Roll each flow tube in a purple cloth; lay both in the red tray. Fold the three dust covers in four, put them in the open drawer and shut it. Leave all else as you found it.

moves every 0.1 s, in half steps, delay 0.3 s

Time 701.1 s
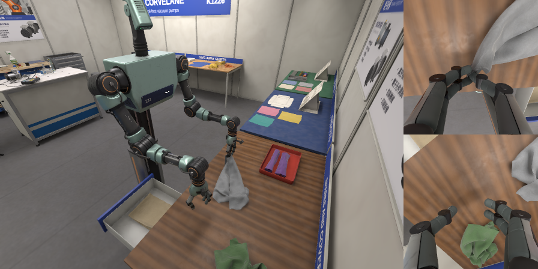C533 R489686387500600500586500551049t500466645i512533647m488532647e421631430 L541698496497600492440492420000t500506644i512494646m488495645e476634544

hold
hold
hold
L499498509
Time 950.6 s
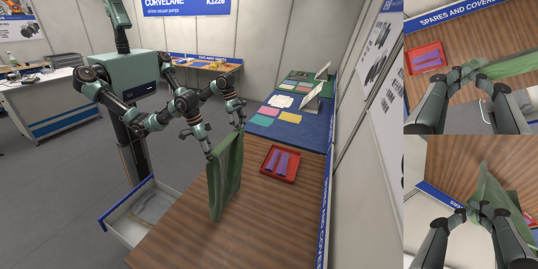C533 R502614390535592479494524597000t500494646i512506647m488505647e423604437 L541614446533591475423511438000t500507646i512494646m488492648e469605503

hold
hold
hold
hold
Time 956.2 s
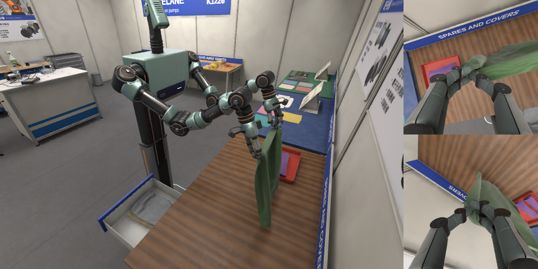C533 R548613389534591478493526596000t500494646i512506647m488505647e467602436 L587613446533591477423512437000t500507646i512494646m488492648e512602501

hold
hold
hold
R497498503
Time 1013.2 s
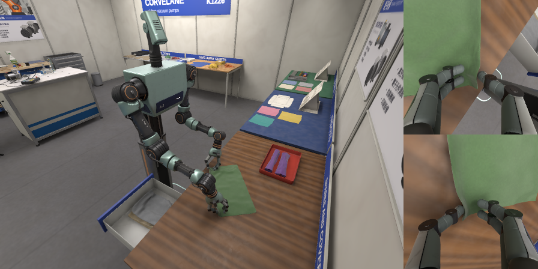C533 R516720400531595500595469510024t500479645i512520646m488520646e433646442 L508720485476590463404472496024t500522645i512480646m488480647e458653550

R495478493 L497476508
R500474494 L498474507m500501500
R516464498 L513462506499500496500
R535452501499500498500 L530450505499500492500
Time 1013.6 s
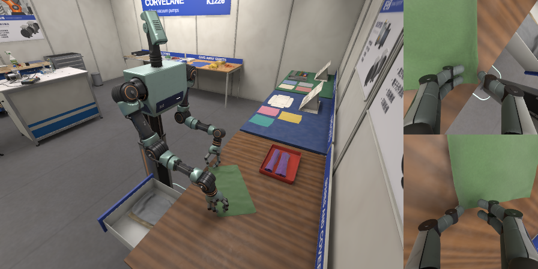C533 R516716399531595500595469510024t500479645i512520646m488520646e432647442 L508716486476590463404472496025t500522645i512480646m488479647e457653552

R544446502 L538446504498498490500
R543448505497502499500 L538446504496496489500
R525468503 L523466504
R507488502 L507486502
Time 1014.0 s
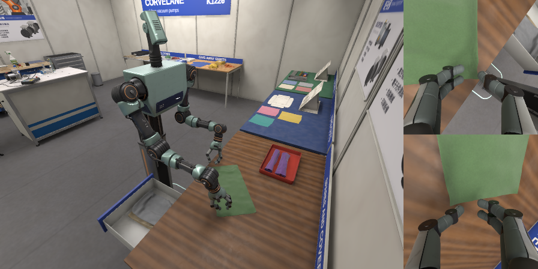C533 R521707398532595500594468510024t500479645i512520646m488520646e435645441 L512707487479590463403476496025t500522645i512480646m488480647e457653553

hold
hold
hold
L498500501
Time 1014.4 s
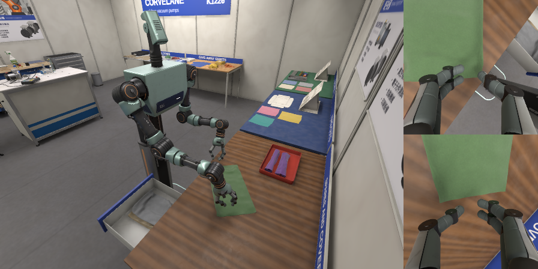C533 R526702398532595499594468509024t500479645i512520646m488520646e439643441 L517701488483590461402480494025t500522645i512480646m488480647e460653554

hold
R499500503 L498502501
hold
hold
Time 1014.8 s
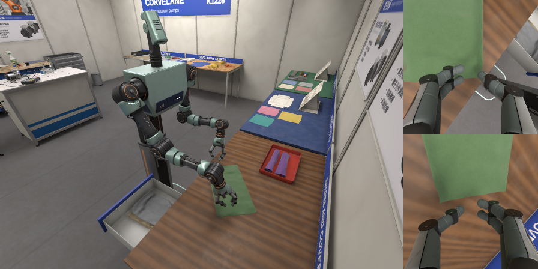C533 R526702398532595499594468509024t500479645i512520646m488520646e439643441 L517701487483591461402480495025t500522645i512480646m488480647e460653554

hold
R518474502 L516474502498500494500
R537452503499500498500 L534450504496498491500
R546444503 L541442506498498488500
R545446504499500498500 L541442506498498488500
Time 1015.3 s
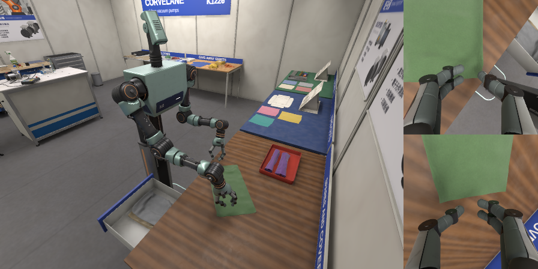C533 R526702399532595499594468509024t500479645i512520646m488520646e439643442 L517701487483591461402480495025t500522645i512480646m488480647e460653554

R544446502 L538442504496498489500
R542446503497500499500 L536442503496498489500
R542446503 L538442504496496489500
R540450504499500498500 L536448505496496491500
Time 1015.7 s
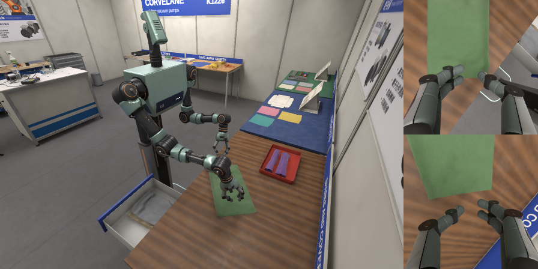C533 R535691399533594498594467510024t500479645i512520646m488520646e447638441 L525690488491591459401488494025t500522645i512480646m488480647e466654556

R522468502 L522468502
R507488502
hold
hold
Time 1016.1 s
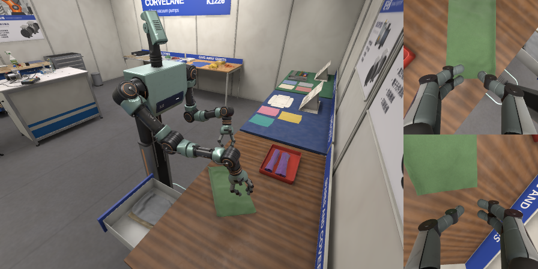C533 R545680399534594497594467510024t500479645i512520646m488520646e455631439 L534678489500590456400495491025t500522645i512480646m488480647e474654559

hold
hold
R496498501496486501500t500491500i500509500m500509500 L506498493503504497500t500509500i500491500m500491500
R496496500495472504500t500488500i500511500m500512500 L514498486505506496500t500511500i500488500m500489500
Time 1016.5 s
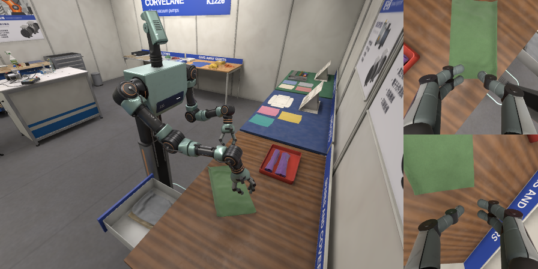C533 R546679399534594497594466510024t500479645i512520646m488520646e456631439 L535677489500590456400496491025t500522645i512480646m488480647e476653559

R495496498495468504500m500510500 L516498481507508497500i500490500
R495496498495468504500 L516498481507508495500
R493498498494468507500 L515498483505508496500
R494496500494468507500 L516498485505508496500
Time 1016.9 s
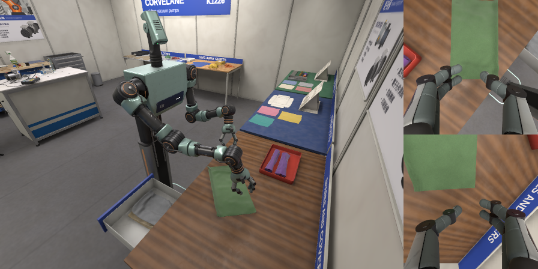C533 R546679400533594499593468520036t500473645i512526646m488526647e456630438 L537677487500590457400497494037t500528645i512474647m488474647e476653555

R494496502495468504500 L515496483507506495500
R496496500495468504500 L515496483507506495500
R493498498494468507500 L515498483506508498500
R496496500493468505500 L517498483506508498500
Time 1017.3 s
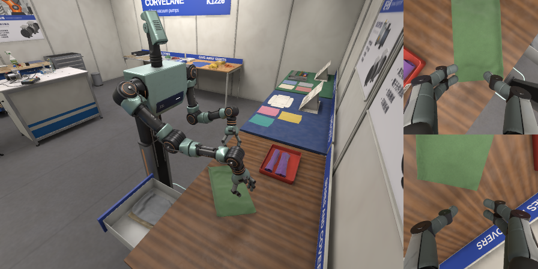C533 R545679399529596503586473544047t500467645i512531646m488531647e458628436 L541677483500592461400500500046t500532645i512469647m488469647e480653548

R496496501495468504500 L517498483507508495500
R494496502496468506500 L515498483507508495500
R494496500494468507500 L515496483505506496500
R494496500493468505500 L517498483505506496500
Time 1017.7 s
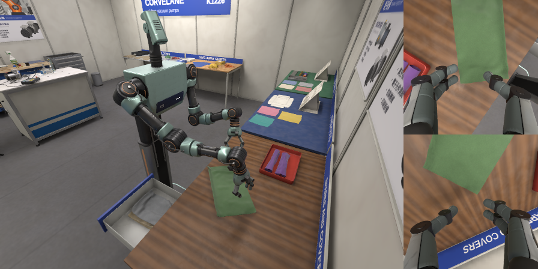C533 R544679399524597505573478565047t500467645i512531646m488531647e460625434 L545677479500594466400502505047t500532645i512469647m488469647e483651541

R496496501495468504500 L515498483507508495500
R494498502496468506500 L516496485507508495500
R494496500495468504500 L515496483505506496500
R496496501495470504500 L515498483505506496500
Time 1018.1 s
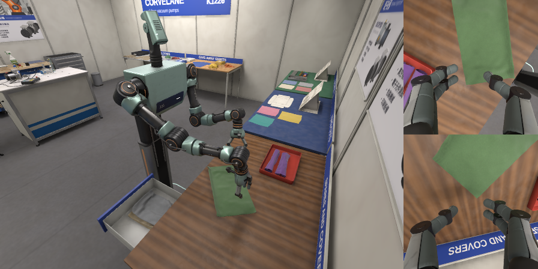C533 R543678399519598506556484581047t500467645i512531646m488531647e462622432 L549677476501595470401505511047t500532645i512469647m488469647e486649534

R494498502494470507500 L515498483507508495500
R494496500493468505500 L515498483507508495500
R494496500495468504500 L517496483505508496500
R494496502494468507500 L517498483506508498500
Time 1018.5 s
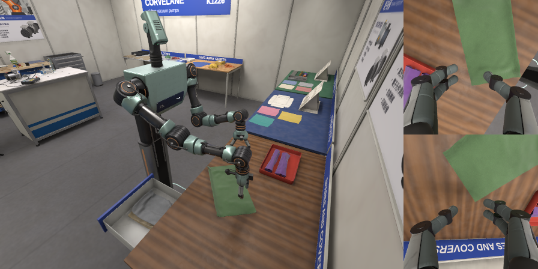C533 R543678399513599507535489593047t500467645i512531646m488531647e464619431 L553677472503597475402507517047t500532645i512469647m488469647e489647529

R494494502493468505500 L515498483505508496500
R494496502495468504500 L516498485505506496500
R494498502495468504500 L516498485507506495500
R494496502493468505500 L515496483507508495500
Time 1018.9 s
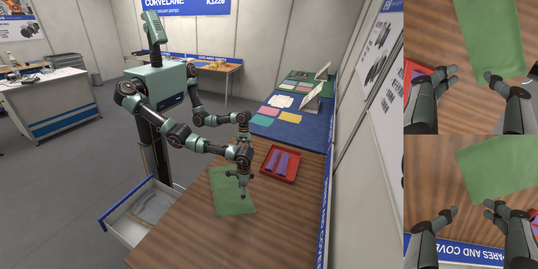C533 R542678399507600505512494599047t500467645i512531646m488531647e466615431 L557677468504598479403509524047t500532645i512469647m488469647e492644524

R494496502493468505500 L515496483505508496500
R493496503496468506500 L515496483505508496500
R488496509497470503500 L513498478506512498500
R486494514498470501500 L508498471507516502500
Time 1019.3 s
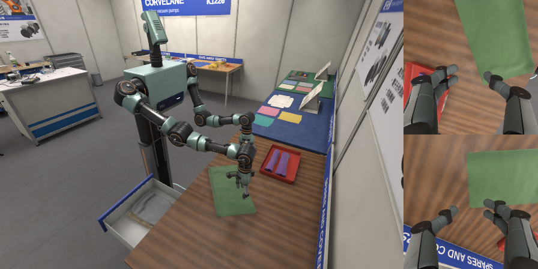C533 R542678399503600502487498599047t500467645i512531646m488531647e467614431 L561677464506598483405510529047t500532645i512469647m488469647e495641520

R485496517500472500500 L506498472509518501500
R488496518500472500500 L506496472509520501500
R488496518500472500500 L504496471507518502500
R486496518500472500500 L505496470507518502500
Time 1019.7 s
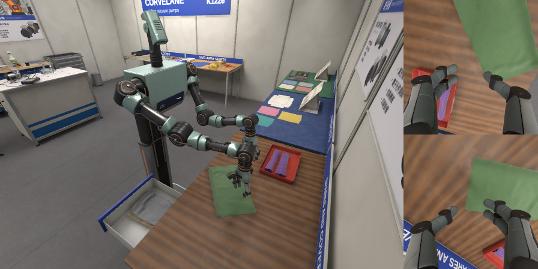C533 R540678400500600500464500593047t500467645i512531646m488531647e467615433 L564677459505599488408509538047t500532645i512469647m488469647e499636515

R485496517500470500500 L506498472507520502500
R487494516500470500500 L506498472507520502500
R488496518500472500500 L505498470507518502500
R487496516498474501500 L506496472507516502500
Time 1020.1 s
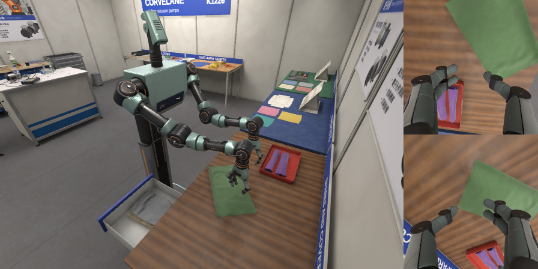C533 R538677403501600500445500583047t500467645i512531646m488531647e465620437 L565677452502600494415505552047t500532645i512469647m488469647e504629509

R491496510498484501500 L502496484504512500500
R496496506500494500500
R497498503
hold
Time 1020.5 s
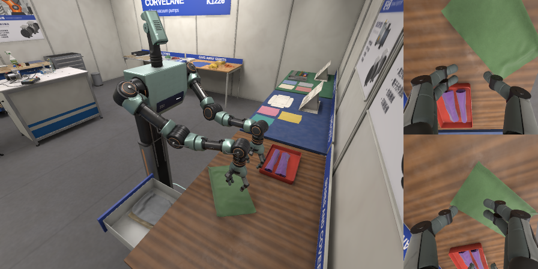C533 R535677407500600500428501569047t500467645i512531646m488531647e463624441 L567677446500600499423501564047t500532645i512469647m488469647e510619503

hold
hold
hold
L497496503
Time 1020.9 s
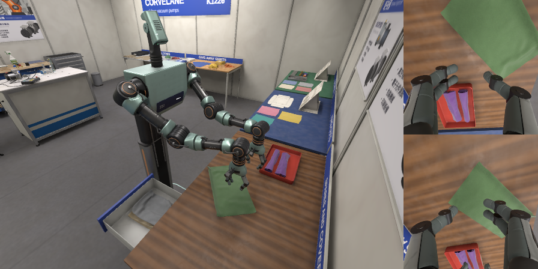C533 R535677407500600500426500567047t500467645i512531646m488531647e463625441 L567676445500600500424500565047t500532645i512469647m488469647e511618502

hold
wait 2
B499505495
B497513487
B495522479
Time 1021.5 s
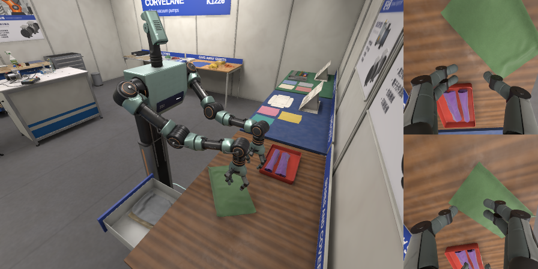C533 R535676407500600500426501567047t500467645i512531646m488531647e463624441 L567676445500600500424500565047t500532645i512469647m488469647e511619503

B494530471
B493538462
B491546454
B490553448
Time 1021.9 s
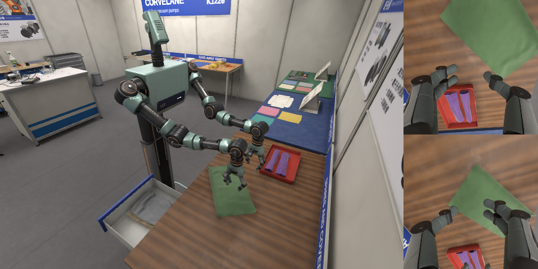C533 R532677407500600500429500571047t500467645i512531646m488531647e462625445 L566676444501600500427500569047t500532645i512469647m488469647e512619504

B489557444
B489561440
B488566435
B488568433
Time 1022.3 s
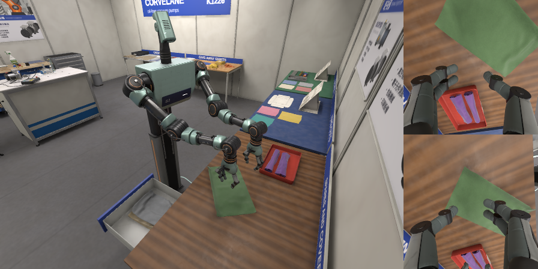C533 R525677413500600500440500580047t500467645i512531646m488531647e460624458 L564676444500600500438500578047t500532645i512469647m488469647e518619510

B489567434
B489566435
B489565435
B489563437
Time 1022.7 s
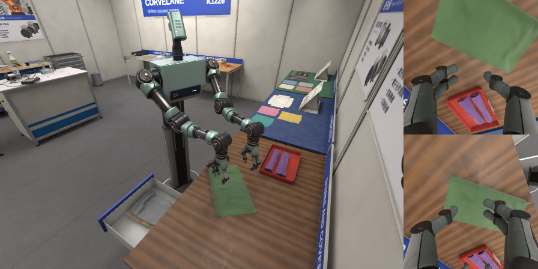C533 R515676421500600500457501590047t500467645i512531646m488531647e461624477 L560676444500600500455500589047t500532645i512469647m488469647e528619517

B490557443
B490552449
B491545456
B492538462
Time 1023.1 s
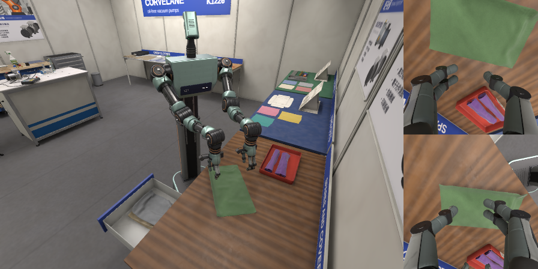C533 R508676430500600499476501597047t500467645i512531646m488531647e466624496 L556676444500600500473500596047t500532645i512469647m488469647e540618522

B494530469
B495523477
B497514486
hold
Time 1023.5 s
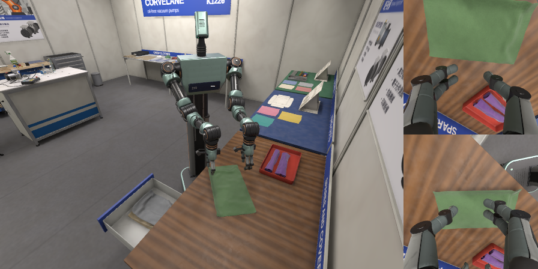C533 R505676437500600499489501599047t500467645i512531646m488531647e472624509 L554676445500600500486500599047t500532645i512469647m488469647e548618524

hold
hold
hold
hold
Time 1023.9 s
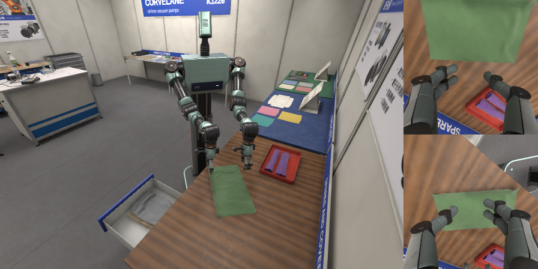C533 R504676439500600499492501600047t500467645i512531646m488531647e474624513 L554676445500600500489500599047t500532645i512469647m488469647e551619525

hold
B499501500
B496508500
B493516500
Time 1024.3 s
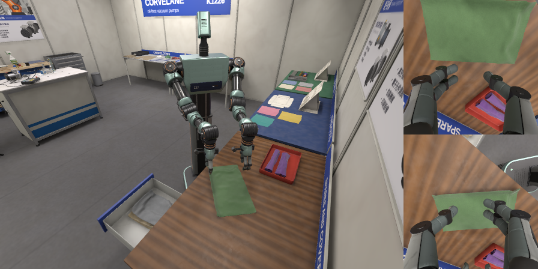C533 R503677438500600500492500600047t500467645i512531646m488531647e474624513 L553676444500600500489500599047t500532645i512469647m488469647e551619525

B492519500
B494512500
hold
hold
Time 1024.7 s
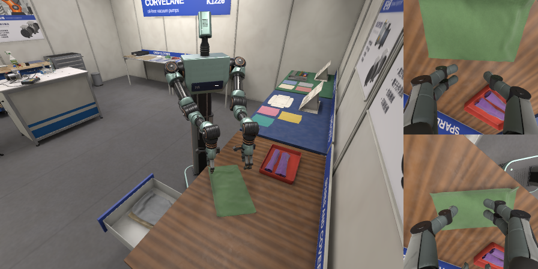C533 R506677441500600500492500600047t500467645i512531646m488531647e477625515 L556676447501600500489500599047t500532645i512469647m488469647e554619527

hold
hold
hold
hold
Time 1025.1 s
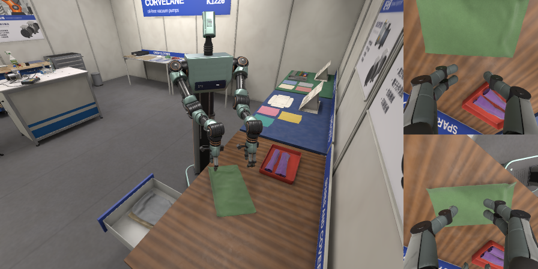C533 R510676443500600499492501600047t500467645i512531646m488531647e480624517 L559676449500600499489501599047t500532645i512469647m488469647e557618529

hold
hold
hold
hold
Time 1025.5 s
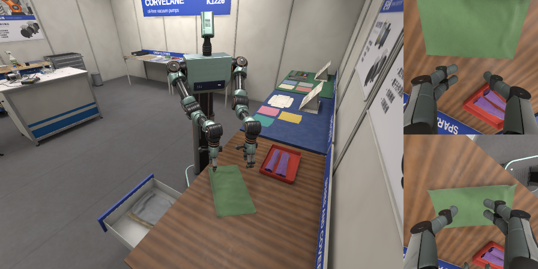C533 R509676443500600499492501600047t500467645i512531646m488531647e479625517 L559676449500600500489500599047t500532645i512469647m488469647e556619529

R499504503 L499504503
R500514504e499514496 L500514504e503512497
R500528504e500530496 L500528506e503528497
R499540503e500536494 L500540504e503536497
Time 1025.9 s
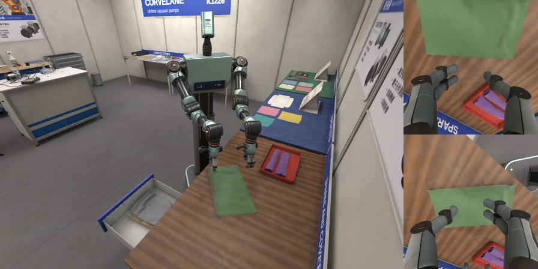C533 R509677443500600500492500600047t500467645i512531646m488531647e479624517 L558676449500600500489500599047t500532645i512469647m488469647e556619529

R500548500e498536494 L501548502e504534494
R499548503e499538496 L501548502e505536496
R499540503e499536496 L499540503e503534497
R500534504e500534496 L500534504e502532495
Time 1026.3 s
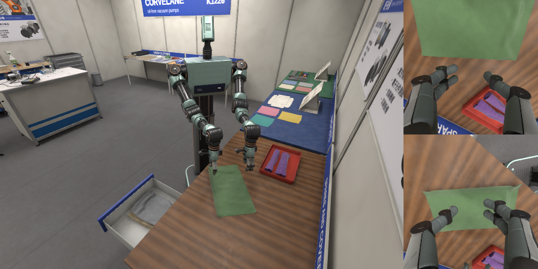C533 R509684443500600500492500600047t500467645i512531646m488531647e479630517 L559684449500600500489500599047t500532645i512469647m488469647e556625529

R500532504e500534496 L500532504e502534495
R499536503e500534494 L499536503e502534495
R501538502e500536494 L499538503e502534495
R501538502e500536496 L499538503e502536495
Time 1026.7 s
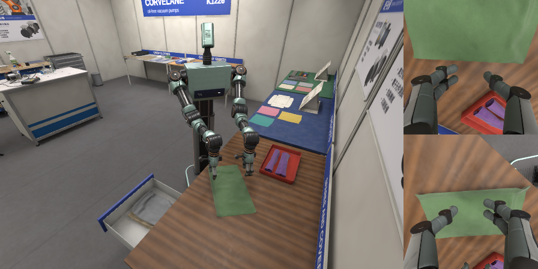C533 R509694443500600500492500600047t500467645i512531646m488531647e479639518 L559694449500600500489500599047t500532645i512469647m488469647e557634529

R499538503e500536496 L499536503e503534497
R499540503e499538496 L500540504e503536497
R499534503e500536496 L500534504e503536497
R499526503e500536496 L500526504e500536496
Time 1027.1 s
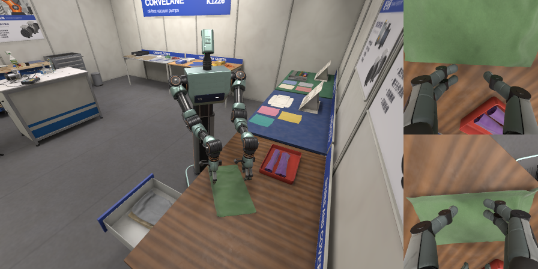C533 R509703443500600499492501600047t500467645i512531646m488531647e479648517 L559703449500600500489500599047t500532645i512469647m488469647e557642529

R499512503e500522496 L499512503e502520495
hold
hold
hold
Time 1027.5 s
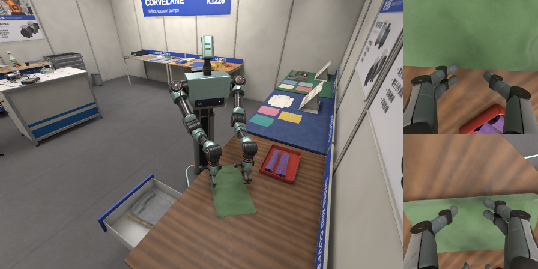C533 R509710443500600500492500600047t500467645i512531646m488531647e479657517 L559710449500600500489500599047t500532645i512469647m488469647e556652529

hold
R501502502 L499502503
R503512503 L494512500
R506522504500498500500 L487522499
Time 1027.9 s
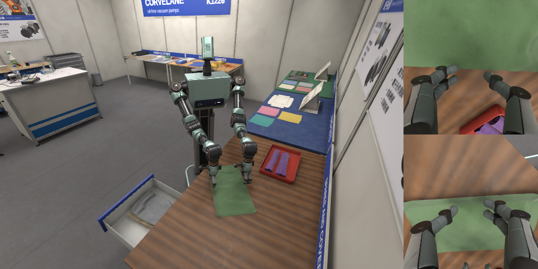C533 R509710443500600499492501600047t500467645i512531646m488531647e479658517 L558710449500600500489500599047t500532645i512469647m488469647e556652529

R508528503502496499500 L483528500
R510528503 L483528500
R510528503500498500500 L484528498498500501500
R508524503500498500500 L485526499
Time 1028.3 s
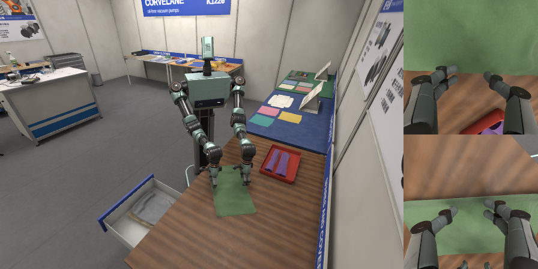C533 R510714443500600500491500600047t500467645i512531646m488531647e480658517 L557714448500600500489500599047t500532645i512469647m488469647e556652529

R503516503 L490518502
R501508502 L497508503
R499506503 L499504503
R499504503 L500504504
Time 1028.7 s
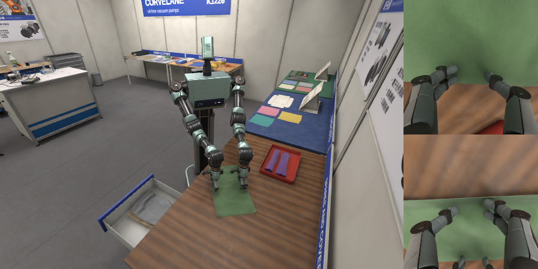C533 R512720443500600501489499599047t500467645i512531646m488531647e480657516 L553720448500600499489501599047t500532645i512469647m488469647e555649527

R500504504 L501504504
R499504503 L501504504
R499506503 L500504504
R499504503 L500504504
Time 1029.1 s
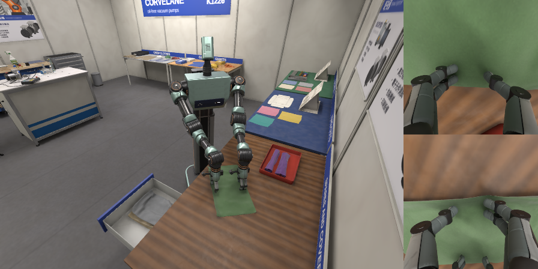C533 R512722443500600501489499599047t500467645i512531646m488531647e480656516 L553722447500600499489501599047t500532645i512469647m488469647e556648527

hold
hold
Lm500499500
Ri500501500
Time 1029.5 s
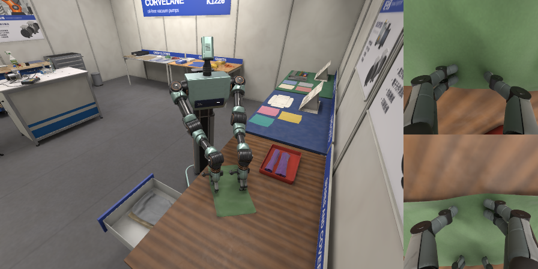C533 R512723443500600501489499599046t500467645i512531646m488531646e480656515 L553723447500600499489501599047t500533645i512469647m488469647e556647526

Rt500504500i500497500m500496500 L500502506t500496500i500504500m500504500
Rt500505500i500496500 Li500505500m500505500
Rm500496500 Lt500496500
Rt500505500i500496500m500496500 Lt500495500i500505500m500505500
Rt500505500i500496500m500496500 Li500505500m500505500
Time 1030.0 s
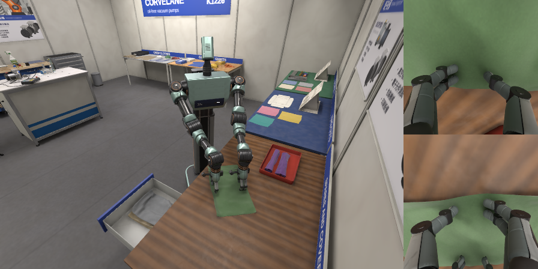C533 R512723443500600501489499599044t500469645i512530646m488530646e480656515 L553723447500600499489501599044t500532645i512470647m488470646e556647526

Rt500505500m500496500 Lt500496500i500505500
Rt500505500i500496500m500496500 Lt500496500i500505500m500505500
R499502503500500500500t500505500i500496500m500496500 Lt500496500i500505500m500504500
Rt500505500m500496500 L500504504t500496500i500505500m500504500
